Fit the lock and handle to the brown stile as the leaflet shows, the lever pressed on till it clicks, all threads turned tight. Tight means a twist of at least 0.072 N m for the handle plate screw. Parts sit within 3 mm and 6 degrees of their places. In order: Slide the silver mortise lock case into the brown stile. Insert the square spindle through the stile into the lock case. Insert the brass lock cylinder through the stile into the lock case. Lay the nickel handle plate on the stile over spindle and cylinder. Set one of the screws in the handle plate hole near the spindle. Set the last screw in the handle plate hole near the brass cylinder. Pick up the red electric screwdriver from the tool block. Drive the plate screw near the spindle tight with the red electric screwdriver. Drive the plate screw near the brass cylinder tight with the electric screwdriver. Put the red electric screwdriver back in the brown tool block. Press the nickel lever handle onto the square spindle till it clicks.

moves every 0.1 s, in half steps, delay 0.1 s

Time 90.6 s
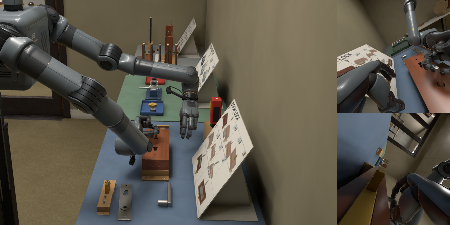C522 R494678653585505553449478583000t517532608i524551608m506545563r486543556e444612554 L521682646487596475485523596064t517494624i527413625m506413624r487460567e444616684

Rt502509496i499492494
Ri499491494
Rt503511495i499490493
R501502498
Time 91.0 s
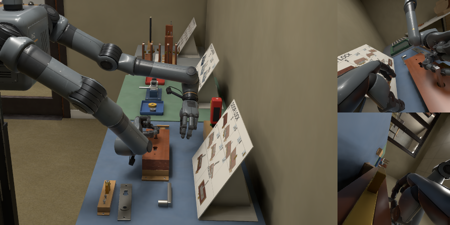C522 R494678653585505553449478583000t517532608i524551608m506545563r486543556e444612554 L521682646487596475486523596064t517494624i527413625m506413624r487460567e444616684

R501494498
R500482500
R500474500t503507497i500493495
R498476499t503504498i500495497
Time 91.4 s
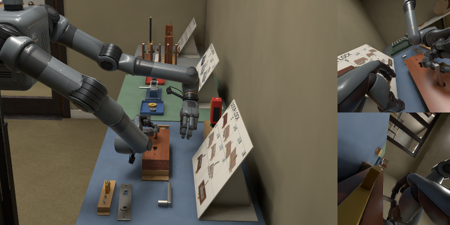C522 R494674652585505553450478584000t517532608i524551608m506545563r486543556e444610552 L521682646487596475485523596064t517494624i527413625m506413624r487460567e444616684

R498484499
hold
Rt502505498
hold
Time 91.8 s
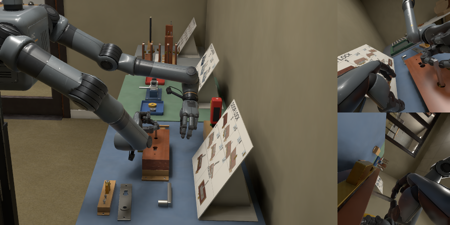C522 R494673652585505553449479584000t518532608i524551608m506545563r486543556e445609551 L521682646487596475485523596064t517494624i527413625m506413624r487460567e444616684

L498500504500498500500
L489494519498490499500
L480488537498482499500
L470484554497476496500
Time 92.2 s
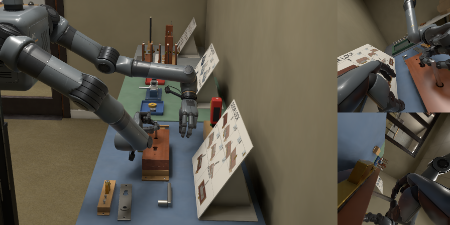C522 R494673652585505553449478583000t518532608i524551608m506545563r486543556e445609551 L520680650489596474479523595064t517494624i527413625m506413624r487460567e437624692

L464480567496470495500
L458482573495464497500
L458490573495464497500
L459502571495464497500
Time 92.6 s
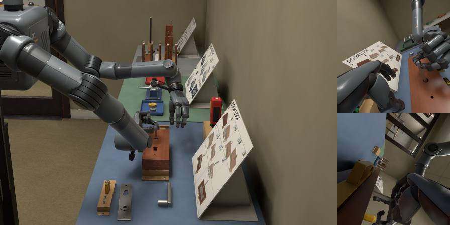C522 R494673653585505553449478583000t518532608i524551608m506545563r486543556e445609551 L511677665500595470457527586064t517494624i527413625m506413624r487460567e416635706

L461514572495464497500
L461524572495466497500
L458536573495466497500
L459540571495466497500e420522497
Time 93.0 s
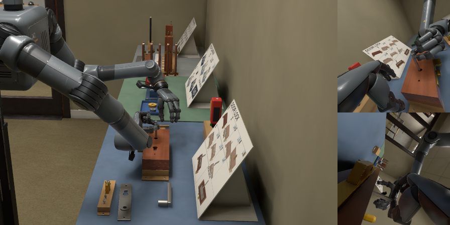C522 R494673652585505553449478583000t518532608i524551608m506545563r486543556e445609551 L503682681510594467436532570064t517494624i527413625m506413624r487460567e396641711

L464536562497470496500
L473528545499478497500
L489512519500490500500
hold
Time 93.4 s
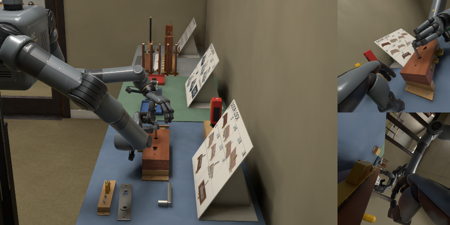C522 R494673652585505553449479583000t518532608i524551608m506545563r486543556e445609551 L498687691517593468426534558064t517494624i527413625m506413624r487460567e386644710

L502500501500500500500
L500500500
hold
hold
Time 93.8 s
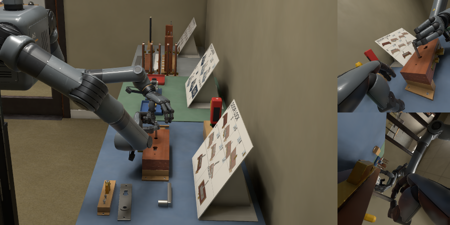C522 R494673652585505553449478584000t518532608i524551608m506545563r486543556e445609551 L498687691517593468426534558064t517494624i527413625m506413624r487460567e386644710

hold
L501500498
hold
hold
L498500499
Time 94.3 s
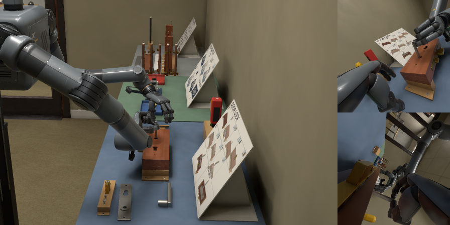C522 R494673652585505553449478584000t518532608i524551608m506545563r486543556e445609551 L498687691517593468426534558064t517494624i527413625m506413624r487460567e386644710

hold
hold
R501500498495494502500
R502500496487488502500
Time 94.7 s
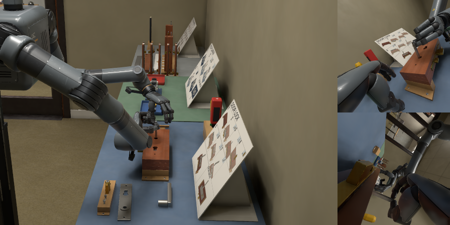C522 R494673652583507555447481582000t518532608i524551608m506545563r486543556e445607551 L498687691517593468426534558064t517494624i527413625m506413624r487460567e386644710

R501502498489490503500i500495496
R500504500495496502500
R500504500t501505498
Ri500495497
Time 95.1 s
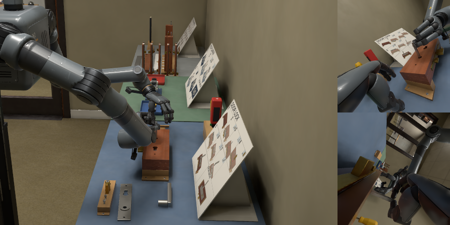C522 R494674652581510558444483581000t518532608i524551608m506545563r486543556e447604552 L498687691517593468426534558064t517494624i527413625m506413624r487460567e386644710

hold
hold
R498502499
R498506499499500502500
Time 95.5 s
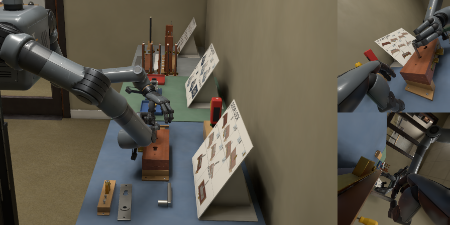C522 R494674652581510557444483581000t518532608i524551608m506545563r486543556e447604552 L498687691517593468426534558064t517494624i527413625m506413624r487460567e386644710

R497510501
R499512502
R500512500
R500512500
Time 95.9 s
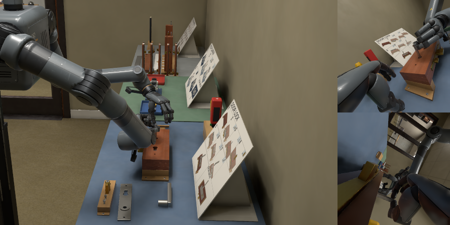C522 R494677653581511558444483581000t518532608i524551608m506545563r486543556e446606553 L498687691517593468426534558064t517494624i527413625m506413624r487460567e386644710

hold
hold
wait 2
R501500498
R501502498
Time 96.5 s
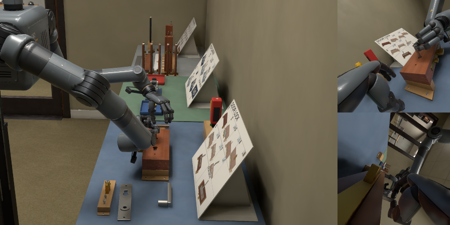C522 R494677652581511557445483581000t518532608i524551608m506545563r486543556e446606554 L498687691517593468426534558064t517494624i527413625m506413624r487460567e386644710

R501502498
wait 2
R500502500
R500504500
R500506500
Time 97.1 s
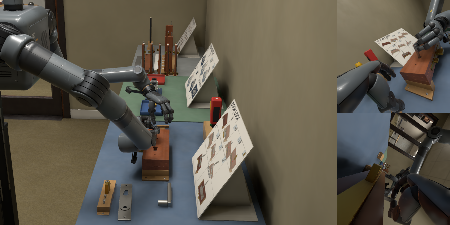C522 R494678652581511557445483581000t517532608i524551608m506545563r486543556e446607554 L498687691517593468426534558064t517494624i527413625m506413624r487460567e386644710

R500508500t502507498i500494496
Rt502508497i499493495
Rt502509496i499492494
R501506498500500500500t503510496i499491493
